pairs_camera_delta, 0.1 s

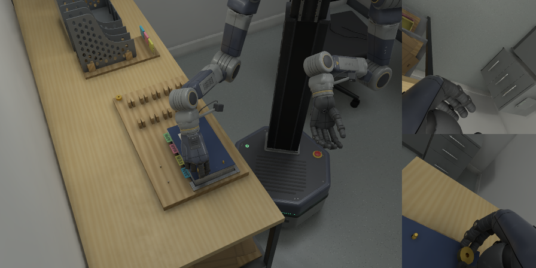R 1 110 1237, 3 65 76, 27 72 -63, 18, tips 15 31 123, 23 64 125, 6 64 125, -10 40 62, -21 39 56. L 401 16 1115, 16 73 -67, 3 -68 -73, 30, tips 15 -24 124, 21 -69 126, 4 -69 125, -13 -70 122, -28 -72 109. Base. Camera 1843, -3 -66 -75

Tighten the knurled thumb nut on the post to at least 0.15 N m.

R: position x=+0 y=+0 z=+0 rotation rx=+0.8 ry=+17.3 rz=+20.7 grip=-15 thumb thumb_x=+1 thumb_y=+10 thumb_z=-3 index index_x=-1 index_y=-6 index_z=-2 middle middle_x=+0 middle_y=-8 middle_z=-3 ring ring_x=+0 ring_y=+0 ring_z=-3 little little_x=+0 little_y=+0 little_z=-2 | L: position x=+0 y=+0 z=+0 grip=+1 thumb thumb_x=+0 thumb_y=+0 thumb_z=+0 index index_x=+0 index_y=+0 index_z=+0 middle middle_x=+0 middle_y=+0 middle_z=+0 ring ring_x=+0 ring_y=+0 ring_z=+0 little little_x=+0 little_y=+0 little_z=+0 | base forward=+0 left=+0 turn_left=+0.0
